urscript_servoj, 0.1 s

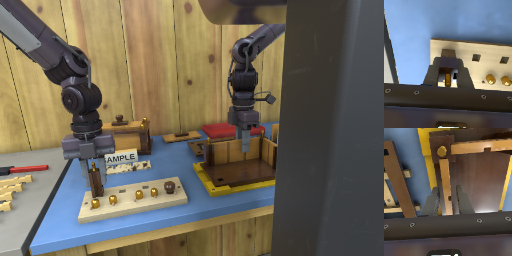R joints 82 10 -125 89 -54 -7 69, 398 -29 69, -1 0 -100, -98 -19 1, 28. L joints 73 84 -126 113 -41 -20 -58, 262 384 59, 0 0 -100, 19 -98 0, 25. Torso joints 936. Base. Camera -297 173 351, 95 -6 -29, -8 -100 -4
servoj([1.4301, 0.1665, -2.1784, 1.5495, -0.9380, -0.1229, 1.1974]) # right
rq_move(189) # right
servoj([1.2769, 1.4591, -2.1911, 1.9719, -0.7090, -0.3502, -1.0198]) # left
rq_move(196) # left
set_torso([0.936])
set_base([0.000, 0.000, 0.0000])

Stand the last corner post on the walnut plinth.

servoj([1.4341, 0.1687, -2.1756, 1.5555, -0.9419, -0.1226, 1.2002]) # right
servoj([1.2792, 1.4650, -2.1889, 1.9763, -0.7129, -0.3497, -1.0211]) # left
rq_move(255) # left
set_base([0.000, 0.000, 0.0002])
